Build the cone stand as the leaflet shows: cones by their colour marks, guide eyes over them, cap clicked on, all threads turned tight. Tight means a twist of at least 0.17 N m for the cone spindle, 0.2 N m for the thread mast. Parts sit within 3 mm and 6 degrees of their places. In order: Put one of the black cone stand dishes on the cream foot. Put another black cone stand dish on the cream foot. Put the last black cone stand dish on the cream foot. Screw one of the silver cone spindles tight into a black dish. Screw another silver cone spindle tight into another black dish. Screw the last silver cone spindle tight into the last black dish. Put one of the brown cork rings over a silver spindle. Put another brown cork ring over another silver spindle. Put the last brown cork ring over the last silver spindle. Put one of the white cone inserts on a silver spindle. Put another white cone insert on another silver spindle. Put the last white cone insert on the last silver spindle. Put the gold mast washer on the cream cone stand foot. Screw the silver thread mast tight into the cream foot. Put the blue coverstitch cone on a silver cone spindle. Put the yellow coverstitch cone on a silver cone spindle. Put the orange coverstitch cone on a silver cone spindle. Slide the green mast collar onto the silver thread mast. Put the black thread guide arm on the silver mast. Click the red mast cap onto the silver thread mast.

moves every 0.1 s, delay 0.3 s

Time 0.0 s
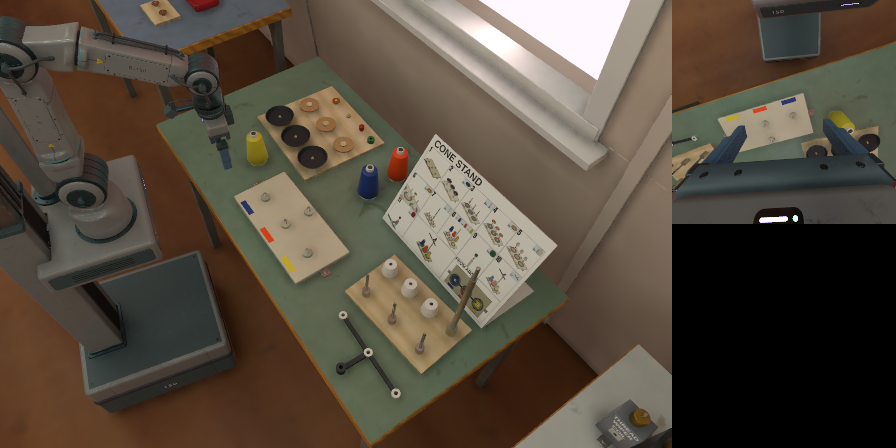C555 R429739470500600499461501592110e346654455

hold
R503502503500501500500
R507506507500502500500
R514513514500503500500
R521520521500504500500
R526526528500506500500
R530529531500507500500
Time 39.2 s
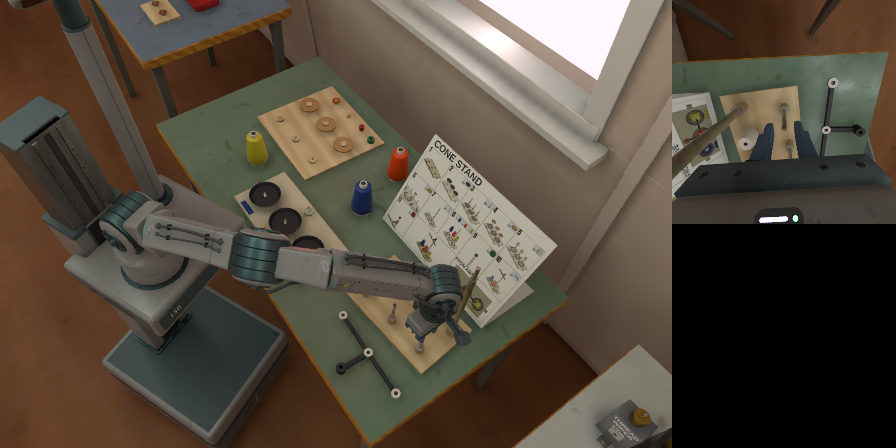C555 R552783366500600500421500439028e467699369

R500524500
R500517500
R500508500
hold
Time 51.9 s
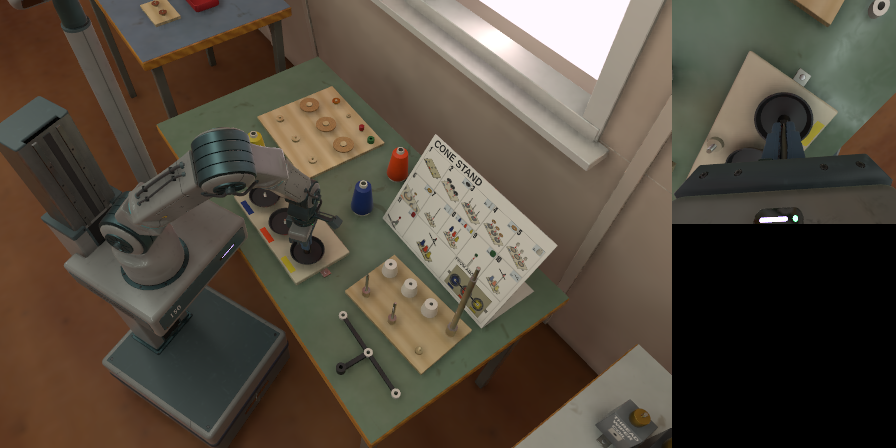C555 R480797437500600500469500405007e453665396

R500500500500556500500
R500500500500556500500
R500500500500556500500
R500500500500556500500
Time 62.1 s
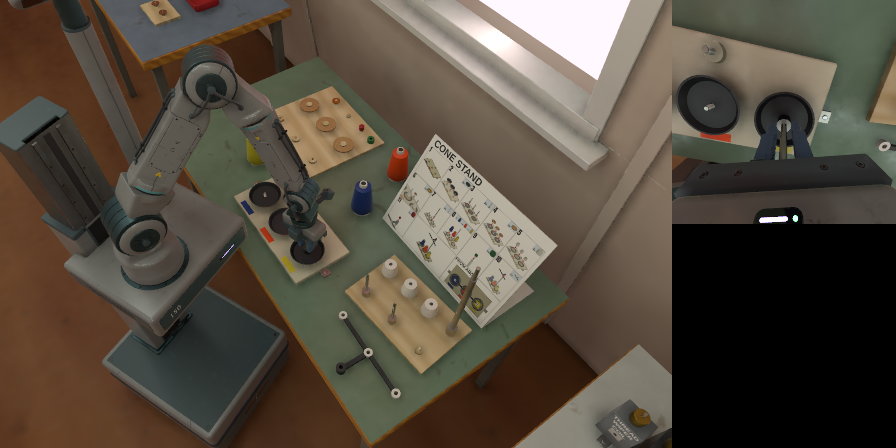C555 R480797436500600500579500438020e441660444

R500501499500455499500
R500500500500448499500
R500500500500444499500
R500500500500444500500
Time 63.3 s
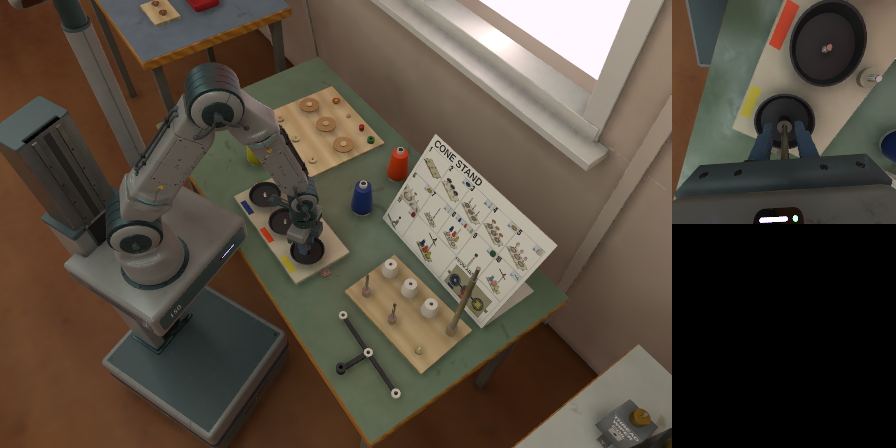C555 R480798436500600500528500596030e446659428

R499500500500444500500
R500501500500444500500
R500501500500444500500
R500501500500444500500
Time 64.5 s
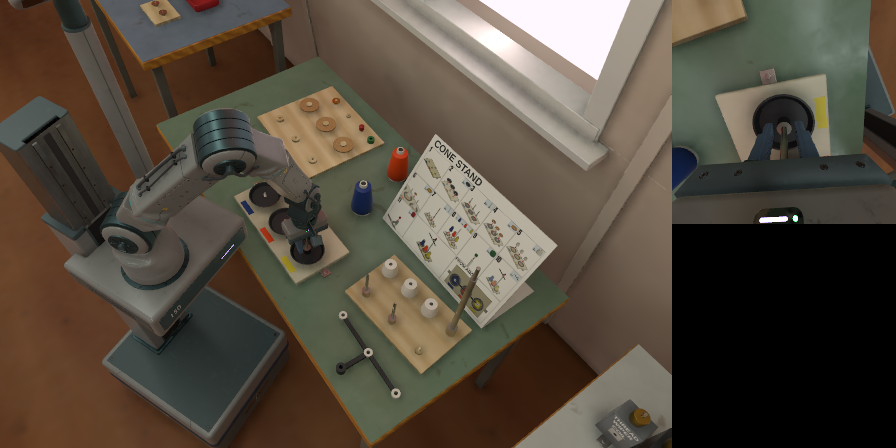C555 R480799437500600500418500442030e453663405

R500502500500477500500
R500503500
R500502500
hold
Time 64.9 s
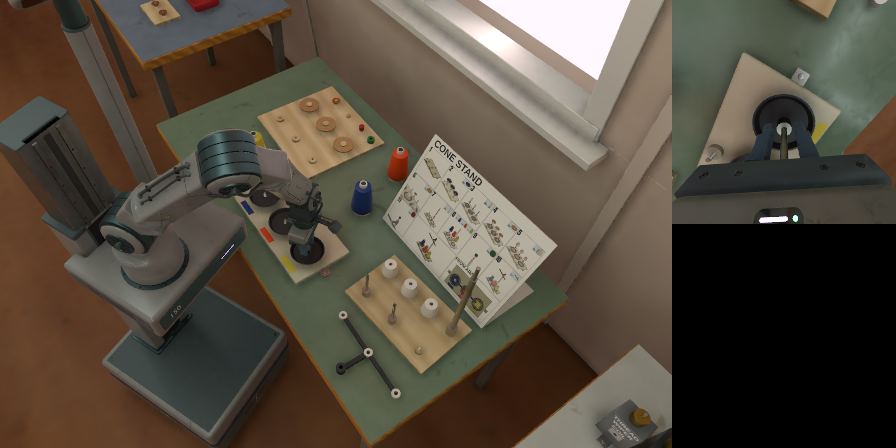C555 R480800437500600500470500405030e455667397

hold
R500501500500501500469
hold
hold
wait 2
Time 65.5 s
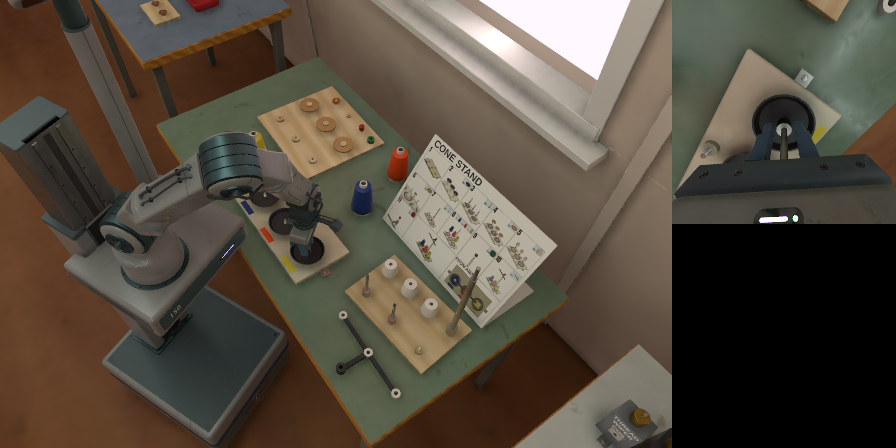C555 R480800437500600500473500404030e456667396

hold
R500501500500514500500
R500502500500529500500
R500502500500543500500
R500502500500552500500
R499502500500557500500
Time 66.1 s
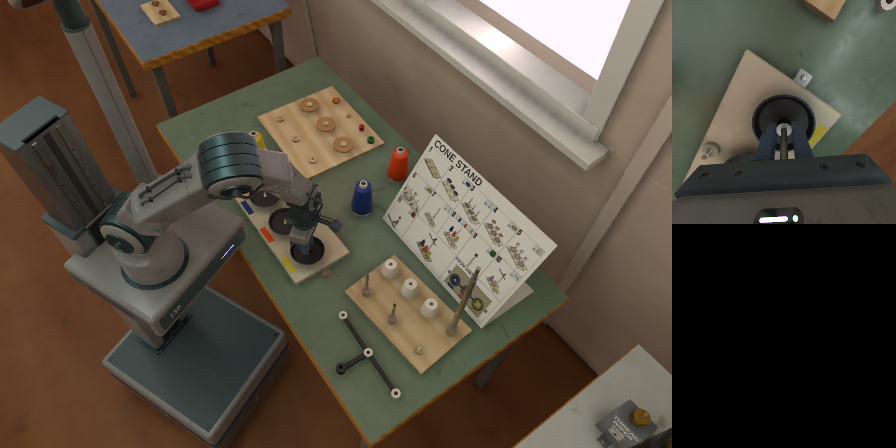C555 R480800437500600500466500406021e456667397

R500502500500558500500
R500502500500558500500
R500502500500558500500
R500502500500558500500
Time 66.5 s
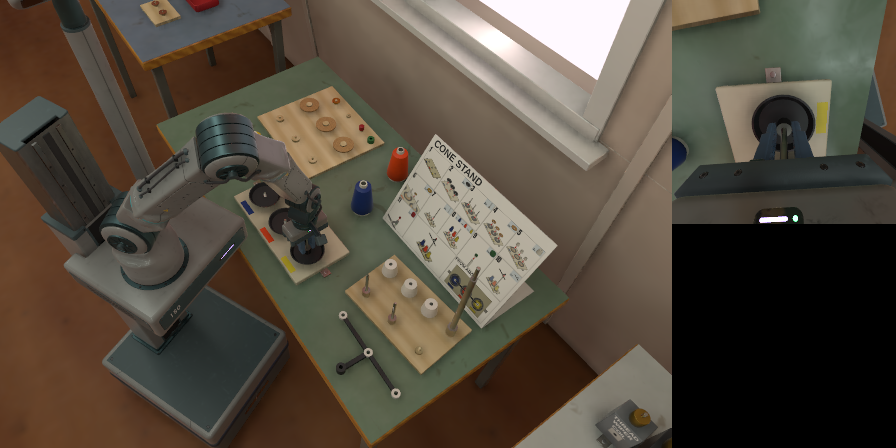C555 R480800437500600500414500449021e454664404

R500502500500557500500
R500502501500557500500
R500502501500558501500
R500502501500558501500
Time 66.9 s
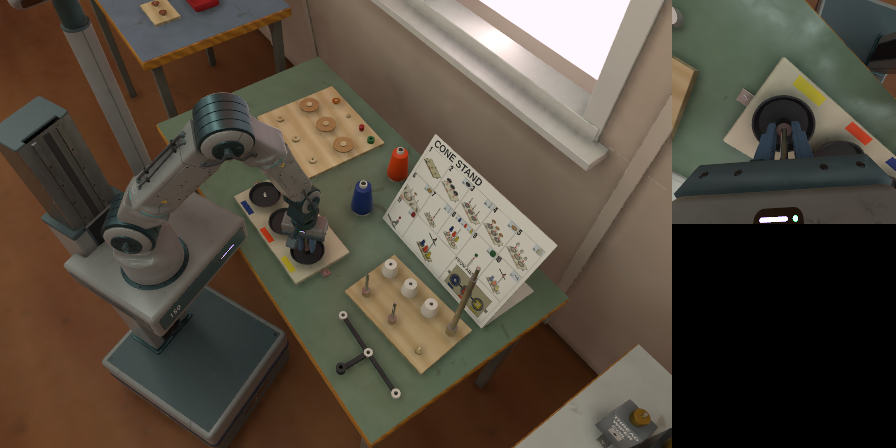C555 R480800437500600500404500529021e451661413

R500502500500558501500
R500502500501558501500
R500502500500558500500
R500502500500558500500
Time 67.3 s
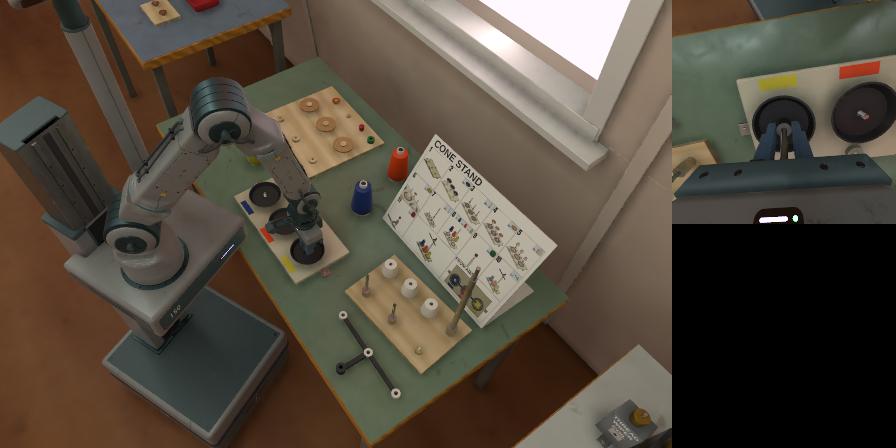C555 R480800436500600500456500590021e449660421

R500502500500556501500
R500502500501548501500
R500502500501539500500
R500502500500529500500
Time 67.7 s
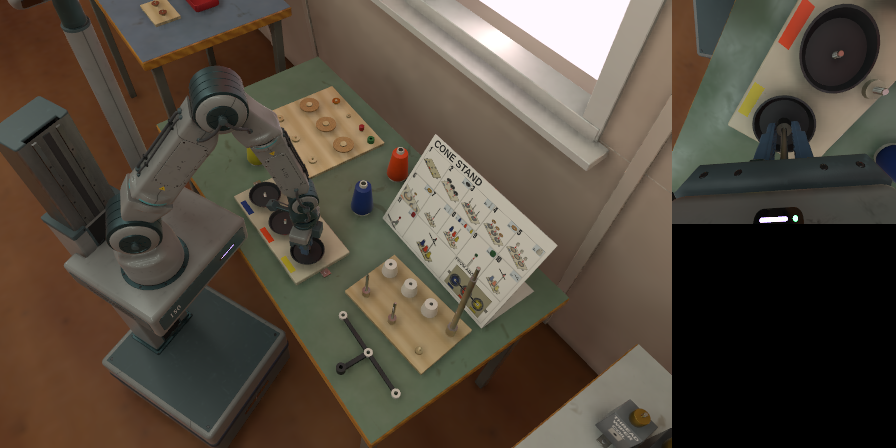C555 R480800436500600500537500593021e447660429

R500502500500522500500
R500502500500518500500
R500502500500517501500
R500502499500517501500
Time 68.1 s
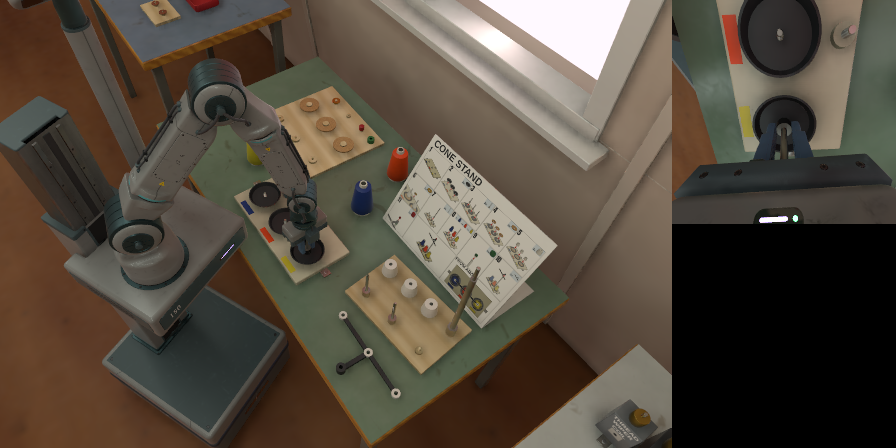C555 R480800436500600500581500558021e446660434

R500502499500517501500
R499502499500517501500
R499502499501517501500
R499502499501517501500
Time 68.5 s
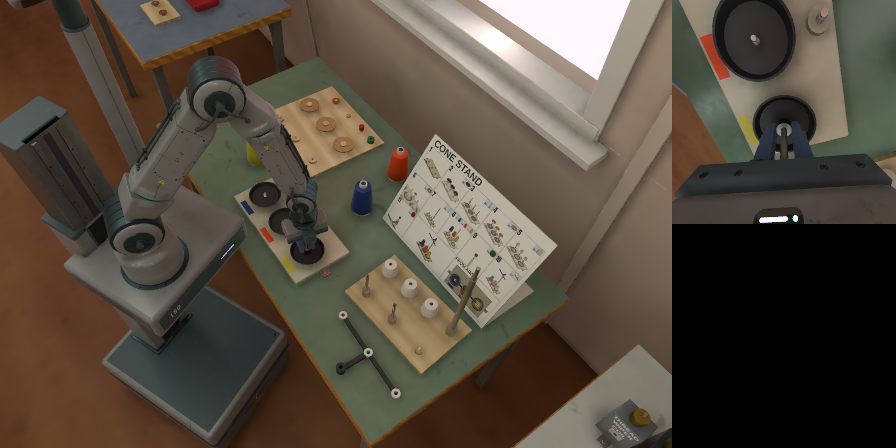C555 R480800436500600500593500537021e445660436

R499502499500517501500
R499502499500518501500
R499502499500517501500
R499502499500513500500
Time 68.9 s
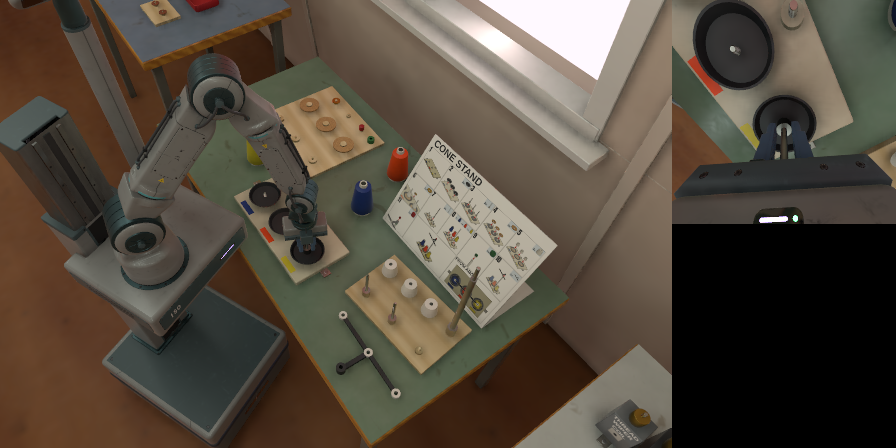C555 R480800436500600500599500515021e445661438

R499502499500510500500
R499502499500508500500
R499502499500507500500
R499502499500507500500
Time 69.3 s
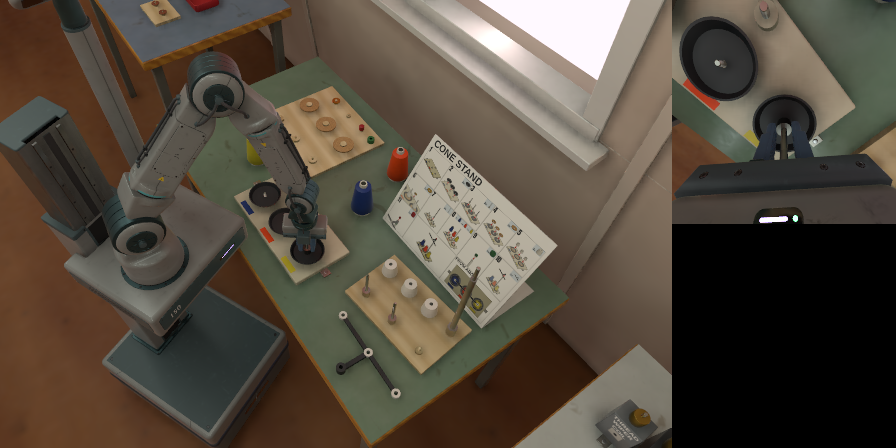C555 R480800436500600500600500493021e444661440

R499502499501507500500
R499502500501511500500
R499502499500515500500
R500502499500517501500
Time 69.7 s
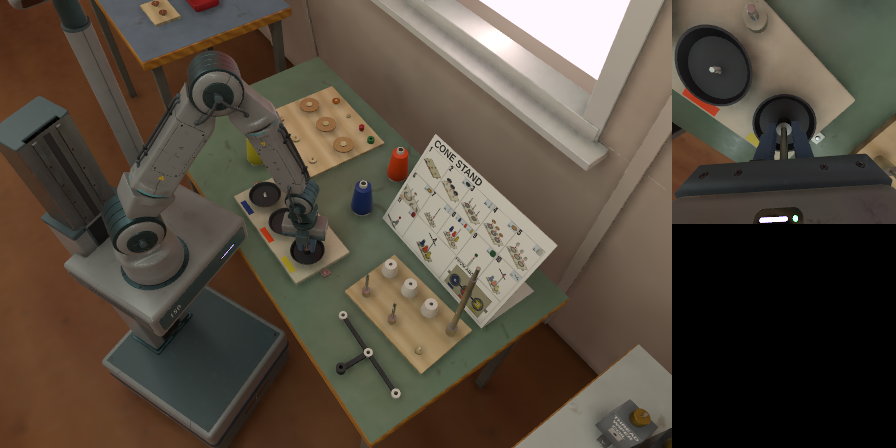C555 R480800436500600500599500485021e444661441

R500502499500518501500
R500502500500517500500
R500502500500517500500
R500502500500517500500
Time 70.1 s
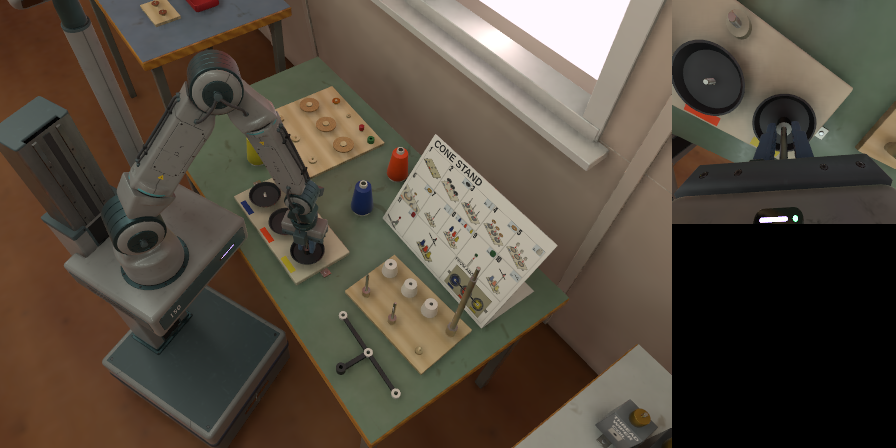C555 R480800436500600500594500465021e443662443

R500502499500516500500
R500502499500511500500
R500500500500499500500
hold
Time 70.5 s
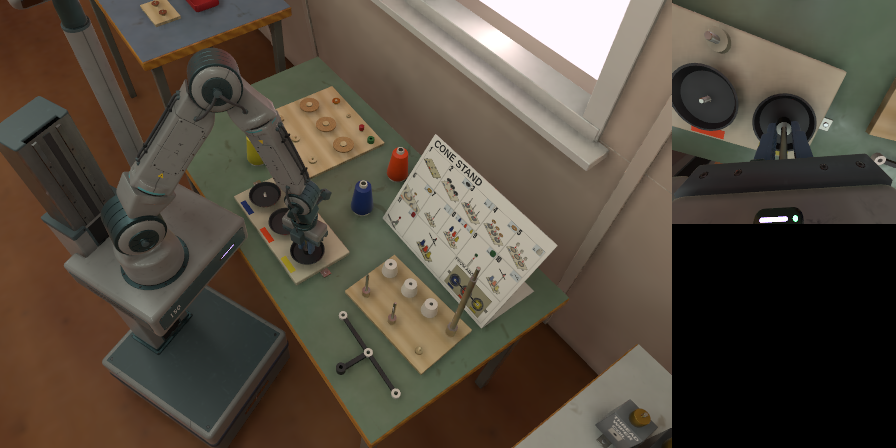C555 R480800436500600500585500447020e443662444

hold
hold
hold
R500500500500505500500
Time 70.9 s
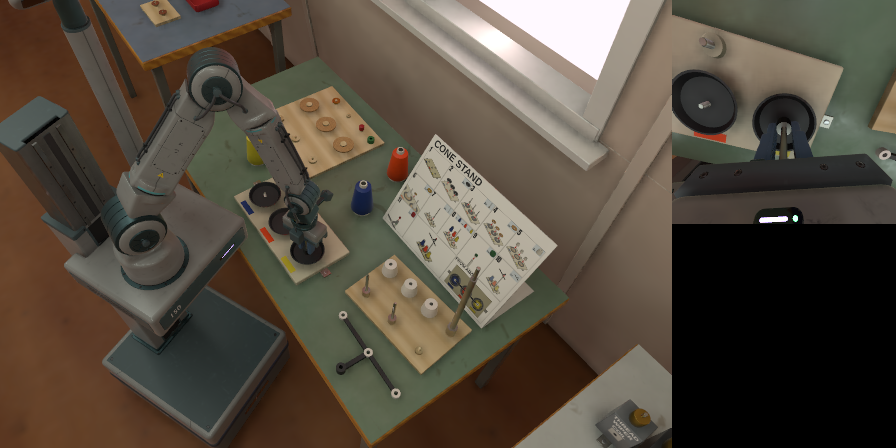C555 R480800436500600500582500443020e443662445

R500500500500509500500
R500500500500508500500
hold
hold
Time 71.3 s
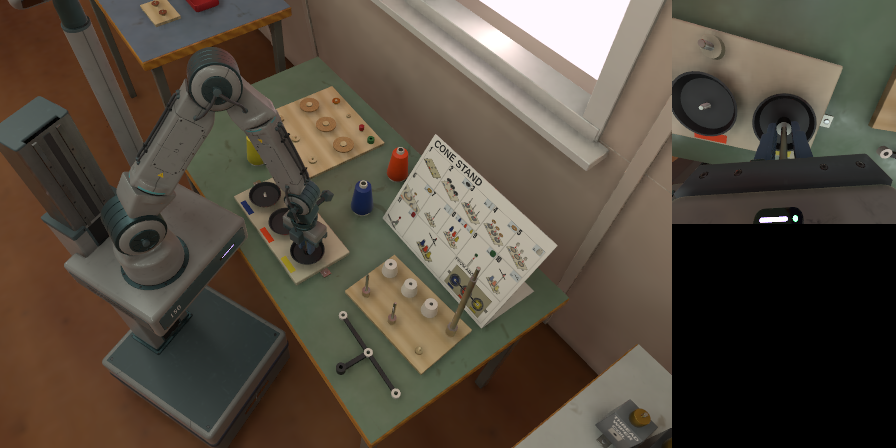C555 R480800436500600500580500440020e443662445

R500500500500501500510
hold
hold
hold
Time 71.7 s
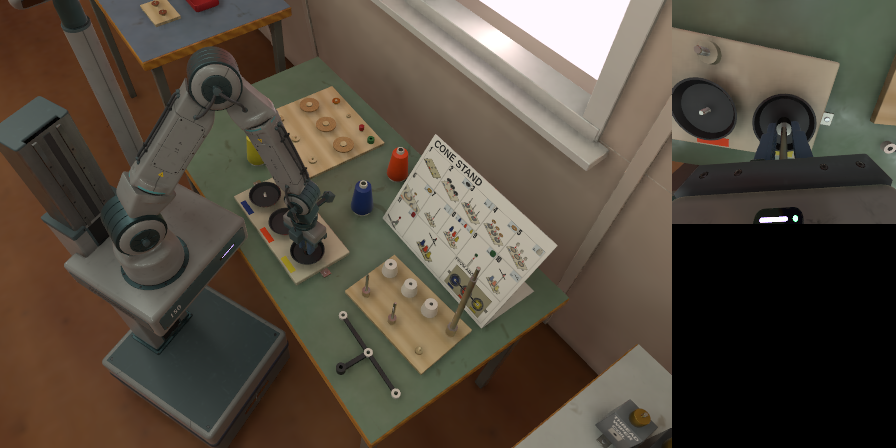C555 R480800436500600500577500437020e442662446

R500500499500497500500
R500500499500481500500
R500500499500464500500
R500500500500452499500
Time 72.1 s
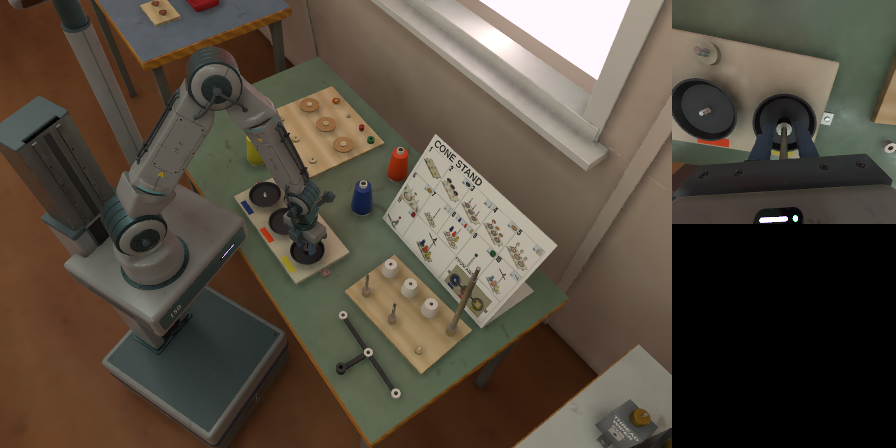C555 R480800436500600500577500437030e442662446

R500500500500446499500
R500500500500444500500
R500500500500444500500
R500500500501444500500
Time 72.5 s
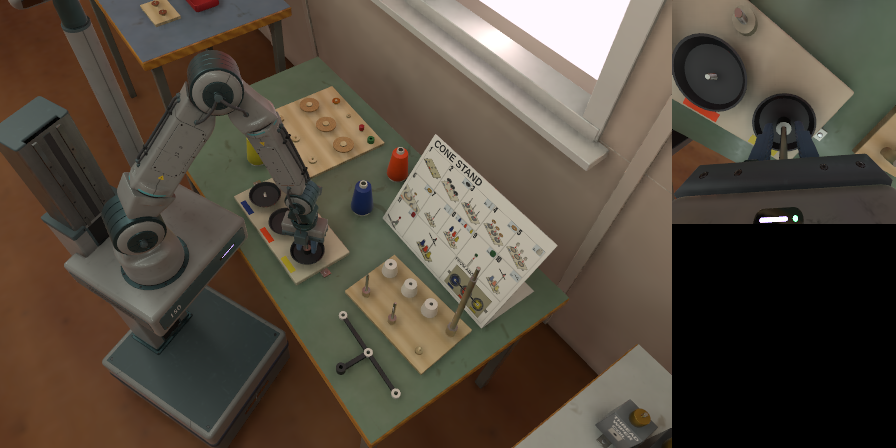C555 R480800436500600500600500497030e444661439

R500499500501444500500
R500499499500444499500
R500500499500444499500
R500500500500448499500
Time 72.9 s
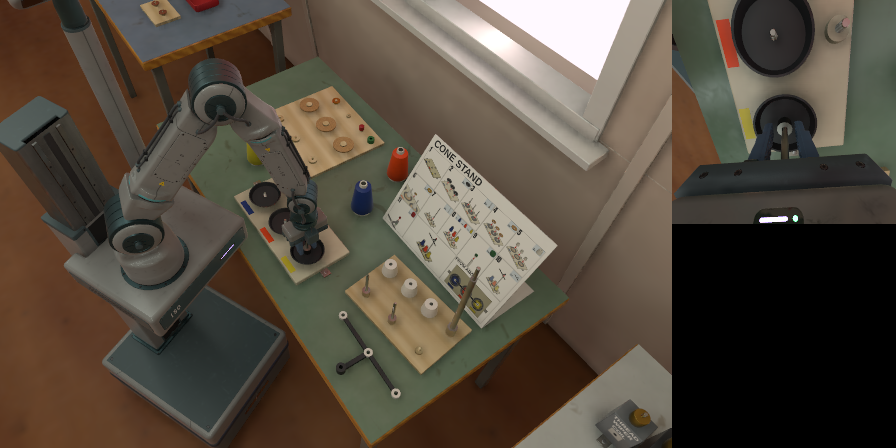C555 R480800436499600500577500564030e446660433

R500499500500455500500
R500491500500470500500
R500482499500484500500
R500473499500490500500
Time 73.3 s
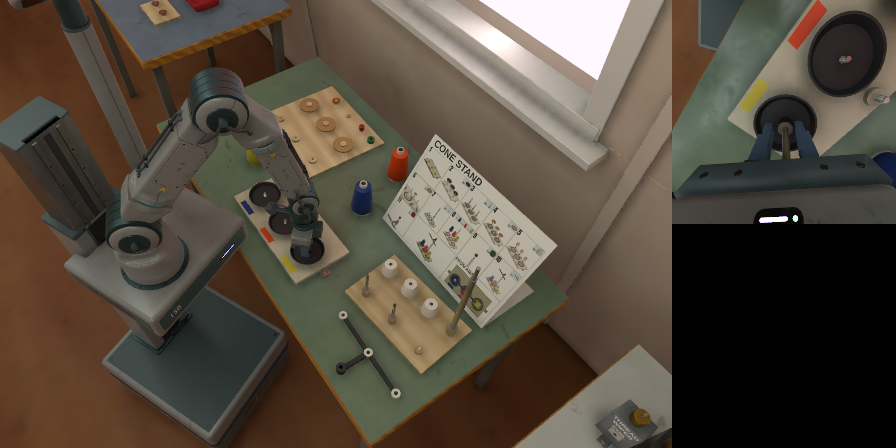C555 R480800436500600500509500600030e448660426

R503468498500490500500
R515471495500490500500
R527477491500490500500
R540485486500489500500
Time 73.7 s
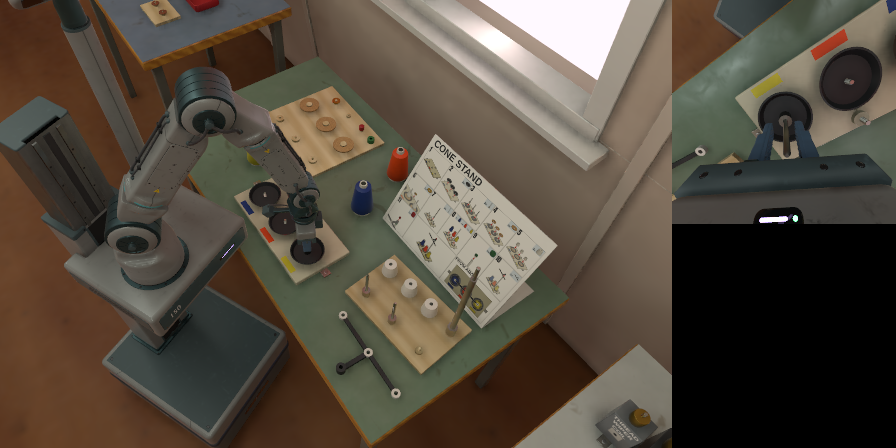C555 R481790436500600500481500598030e441654420

R548489481500487500500
R551491475500486500500
R550492471500486500497
R546492466500486500500
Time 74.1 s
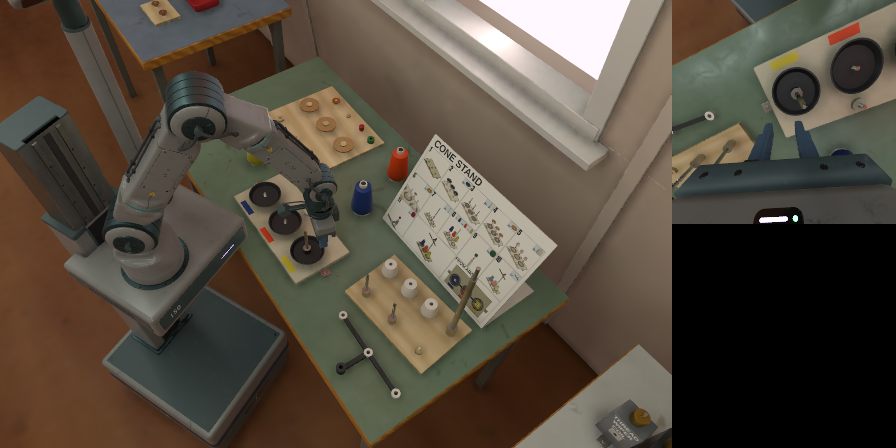C555 R496782430500600500465500594030e443655414

R543492463500486499500
R540492459500486499500
R536492457500485499500
R532492453500486499500
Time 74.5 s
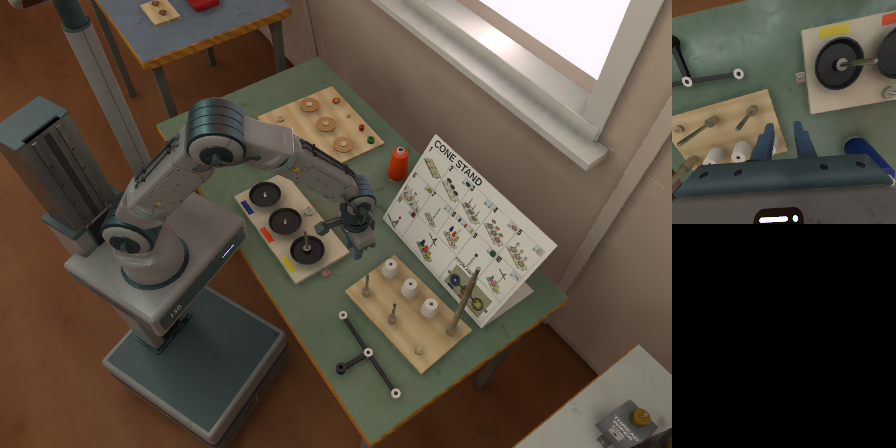C555 R514779418499600500448500586027e450660407

R528493451500486499500
R522497455500487500500
R517503462500489500500
R511509476500492499500
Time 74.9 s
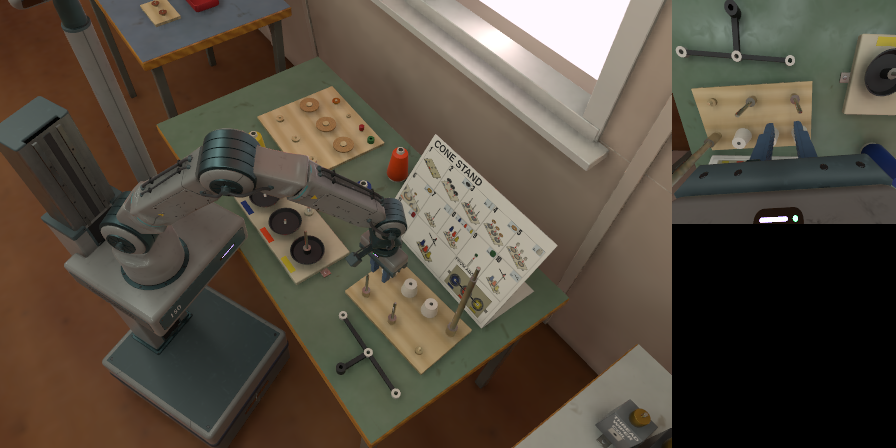C555 R529776400500600500432500573027e455667396

R505512487500495499500
R502508496
hold
hold
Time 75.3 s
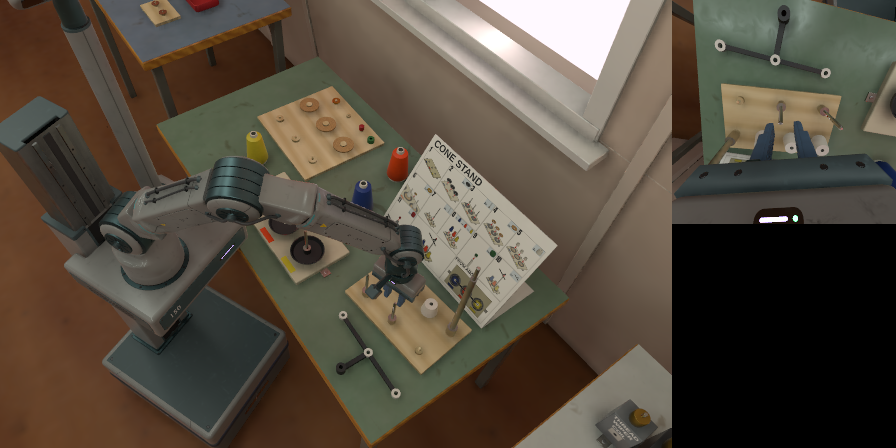C555 R535778386500600500422500562027e459674387

hold
R501506500
R501514500
R501524500
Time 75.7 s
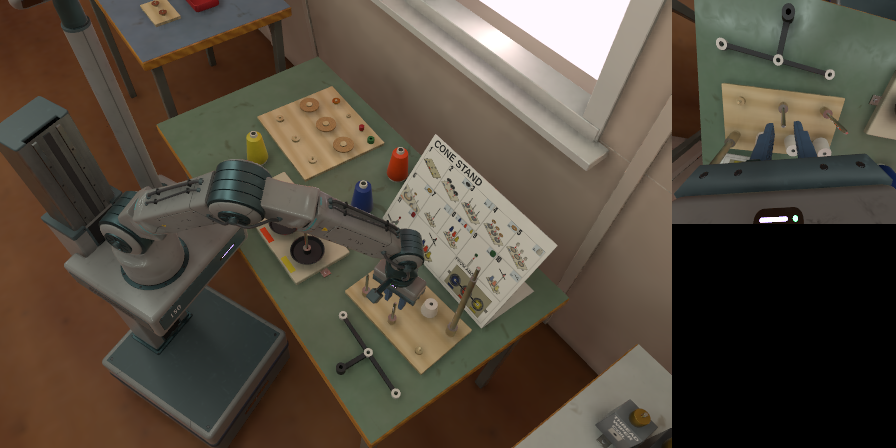C555 R535779386500600500421500561027e460675386

R501531500
R501533500
R500531500
R500523500
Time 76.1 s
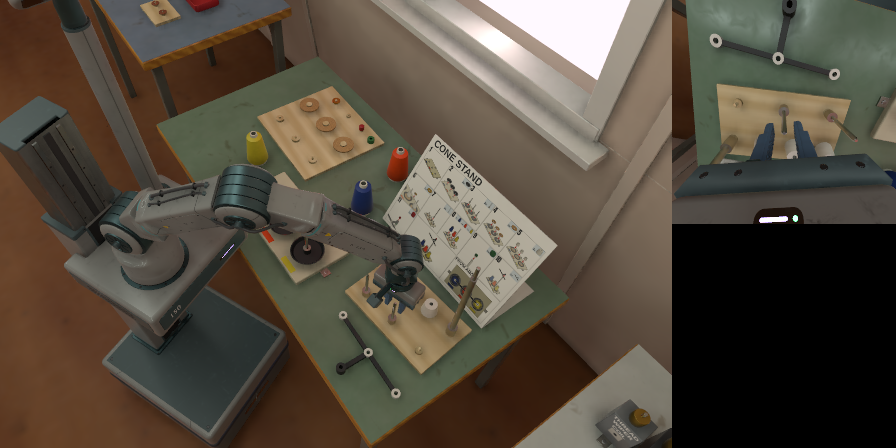C555 R536787386500600500421500561027e462678386

R500516500
R500508500
hold
hold
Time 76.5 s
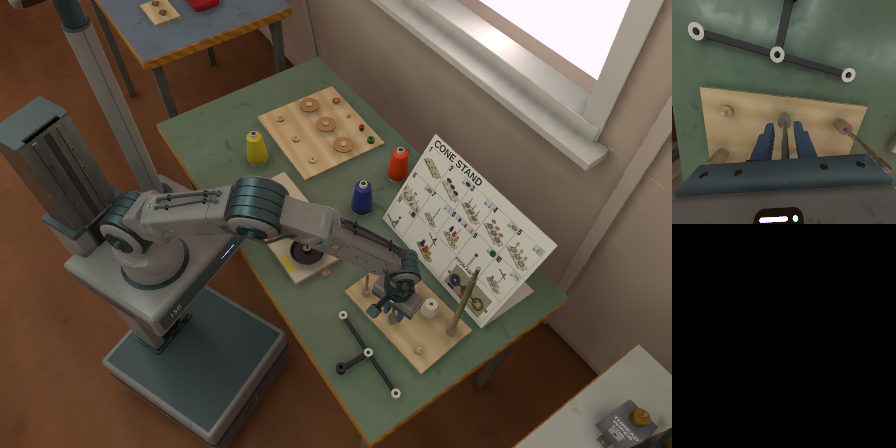C555 R536798386500600500421500561027e466684385

R500500500500500500473
R500500500
hold
hold
hold
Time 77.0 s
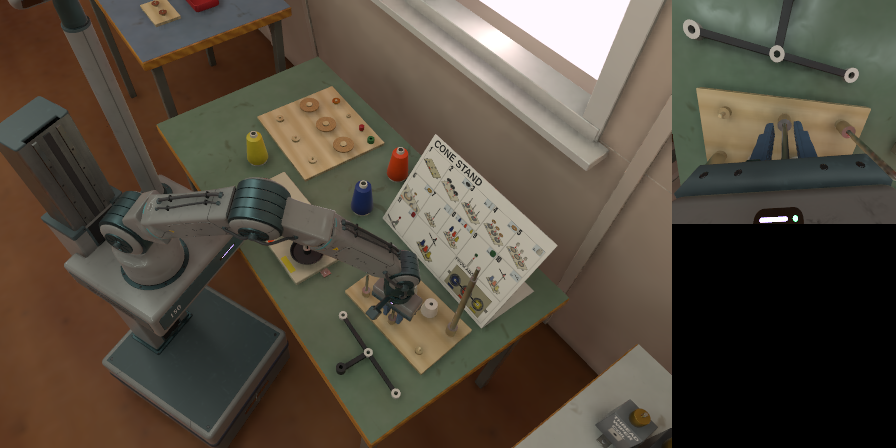C555 R536800386500600500421500561023e467685385

hold
R500492500500497500500
R499483500500494500500
R495476501499492500500
R488475502499490500500
R473479506500486500500
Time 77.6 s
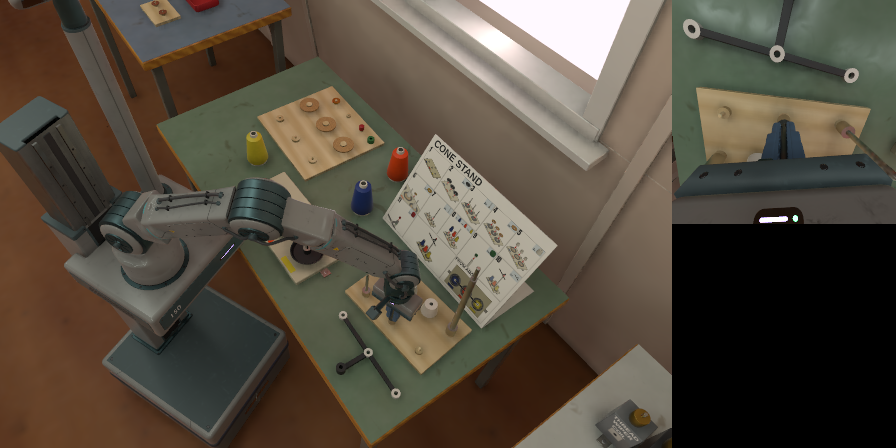C555 R536799386500600500420500560008e467685385

R457486509500483500500
R448492512500482500500
R447496513500482501500
R448499516500482501500
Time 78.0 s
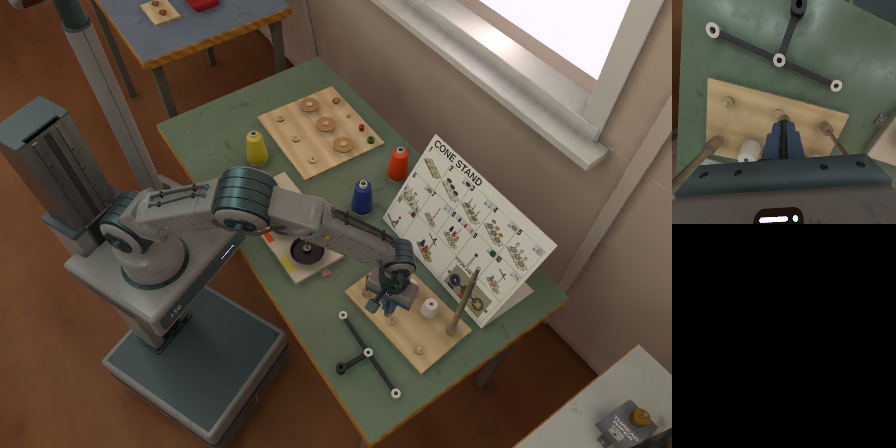C555 R530789387500600500412500547008e460676385

R449500520500481500500
R451499526500481500500
R454499529500482501500
R457499534500482501500
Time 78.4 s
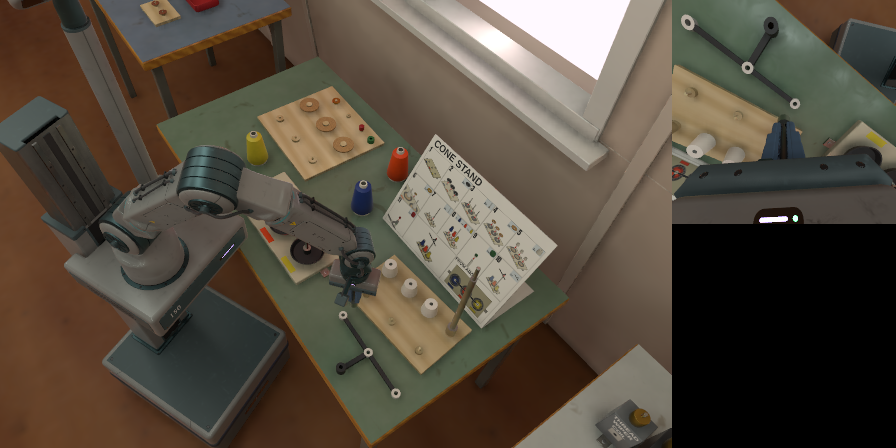C555 R506787394500600500402500519008e446661386

R460499537500481501500
R463499540500481500500
R466500542500482500500
R469499545500482501500
